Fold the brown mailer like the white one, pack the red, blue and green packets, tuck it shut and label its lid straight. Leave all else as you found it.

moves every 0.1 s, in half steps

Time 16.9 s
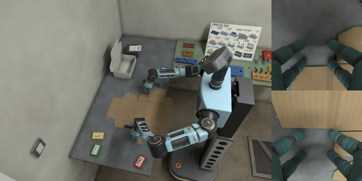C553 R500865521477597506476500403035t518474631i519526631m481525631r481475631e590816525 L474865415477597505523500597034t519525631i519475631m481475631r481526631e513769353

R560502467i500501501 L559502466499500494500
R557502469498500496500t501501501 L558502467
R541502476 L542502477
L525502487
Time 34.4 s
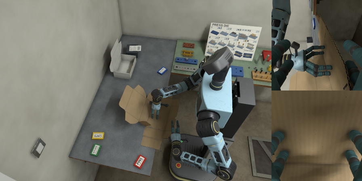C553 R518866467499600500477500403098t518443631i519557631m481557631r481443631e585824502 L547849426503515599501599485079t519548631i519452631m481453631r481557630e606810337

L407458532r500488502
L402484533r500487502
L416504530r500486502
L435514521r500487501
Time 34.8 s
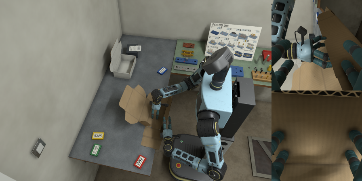C553 R518866467499600500477500403098t518443631i519557631m481557631r481443631e585824502 L533844430503514599501599486079t519548631i519452631m481453631r481548631e594816339

L465512511
L493504500
L531492479r500502500
L560488460499502502500r500504500
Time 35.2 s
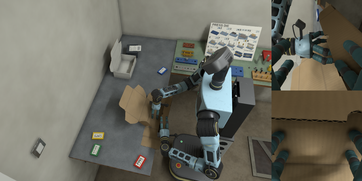C553 R518866467499600500477500403098t518443631i519557631m481557631r481443631e585824502 L529845431503514599501599486079t519548631i519452631m481453631r481539631e593817340

L569502437502508501500r500507500
L559520424502512501500r500508500
L522534415504514500500r500507500e499480471
L484532420507514500500r500506500
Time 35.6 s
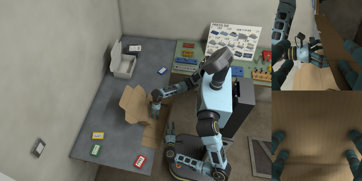C553 R518866467499600500477500403098t518443631i519557631m481557631r481443631e585824502 L540847419508513599500599487079t519548631i519452631m481453631r481546631e599811334

L450508455507518500500r500503500
L429484501504522500500r500501500
L427478546500528500500
L434486577498532499500
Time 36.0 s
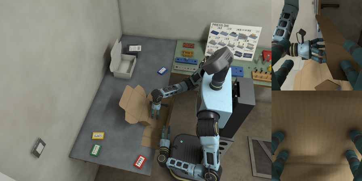C553 R518866467499600500477500403098t518443631i519557631m481557631r481443631e585824502 L531847416520510597498600490079t519548631i519452631m481453631r481550631e586815335

L448500595499534502500r500498500
L463508602499534502500
L489514597499530502500
L513516586499526502500
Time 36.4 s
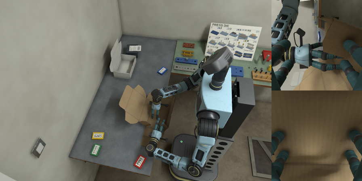C553 R518866467499600500477500403098t518442631i519557631m481557631r481443631e585824502 L524848431539510592497600491080t519548631i519452631m481453631r481548631e567822346

L523516561500518500500
L522510537
L513506517
hold
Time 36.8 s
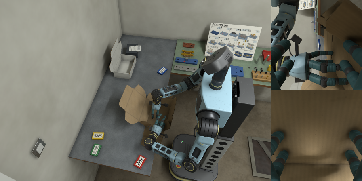C553 R518866467499600500477500403098t518442631i519557631m481557631r481443631e585824502 L527850439546510588496600491079t519548631i519452631m481453631r481548631e564823352

hold
hold
L481490462496490502500
L466480422491480504500
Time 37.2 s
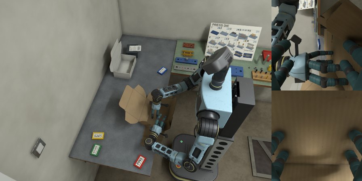C553 R518866467499600500477500403098t518443631i519557631m481557631r481443631e585824502 L527849438545510589496599491079t519548631i519452631m481453631r481548631e565823351

L470476389484476507500
L488478379479476508500e549452398
L509490390470478510500
L526502405465480511500
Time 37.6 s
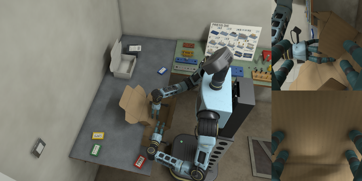C553 R518866467499600500477500403098t518442631i519557631m481557631r481443631e585824502 L523846419531523592493597478079t519548631i519452631m481453631r481548631e572816335

L541516415459482513500
L550526418459482510500
L549538424464484508500
L543552435472486507500
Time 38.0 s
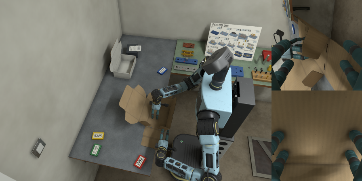C553 R518866467499600500477500403098t518442631i519557631m481557631r481443631e585824502 L530851404519545587491589456079t519548631i519452631m481453631r481548631e584804322

L527568453
L509576470494496501500
L480566490
L459544505503500499500
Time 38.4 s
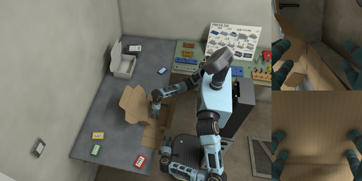C553 R518866467499600500477500403098t518442631i519557631m481557631r481443631e585824502 L532862397515550585492586450079t519548631i519452631m481453631r481548631e588804323

L450508512
L454474514
L463442517500500500500
L470420522503500499500
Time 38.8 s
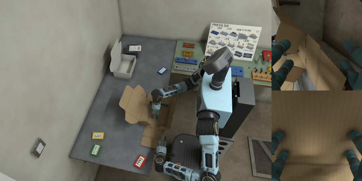C553 R518866467499600500477500403098t518442631i519557631m481557631r481443631e585824502 L524861399515549586492587451079t519548631i519452631m481453631r481548631e582807324

L478410529506500499500
L481408538
L486412550504500500500e477490491
L491416560504500500500
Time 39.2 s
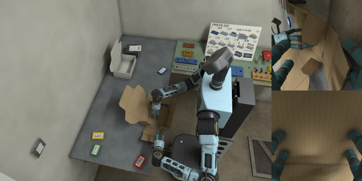C553 R518866467499600500477500403098t518442631i519557631m481557631r481443631e585824502 L521847404515548587492588453079t519548631i519452631m481453631r481549631e579805322

L496424571506500499500r500498500
L501432578
L505444588507500500500
L510456593510500499500
